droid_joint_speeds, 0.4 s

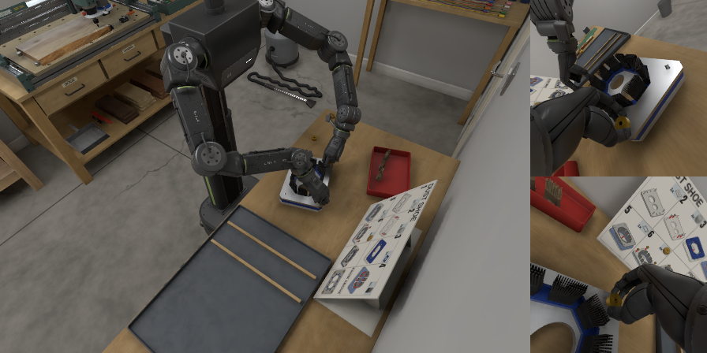R joints 50 33 -82 88 20 -59 73, 551 -122 904, 0 1 -100, 100 -2 0, 17, tips 11 24 104, 20 53 105, 5 53 105, -8 34 48, -18 35 43. L joints 60 31 -93 77 100 -42 -57, 491 61 903, 0 3 -100, -2 100 3, 16, tips 14 -25 104, 21 -53 106, 5 -54 105, -9 -34 48, -18 -34 43. Torso joints 884. Base. Camera 831 -752 1873, -40 48 -78, 80 59 -5

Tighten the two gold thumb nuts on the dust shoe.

[0.04, -0.04, -0.06, -0.02, -0.02, -0.12, 0.21, 0.97, 0.000, 0.000, 0.000, 0.000, 0.000, 0.000, 0.000, 0.000, 0.000, -0.002, 0.002, -0.002, 0.000, 0.000, 0.000, 0.01, -0.06, 0.01, -0.10, 0.08, -0.15, -0.23, 0.98, 0.000, 0.000, 0.000, 0.000, 0.000, 0.000, 0.000, 0.000, 0.000, 0.001, -0.002, -0.002, -0.001, -0.004, -0.001, 0.001, 0.000, 0.000, 0.000]
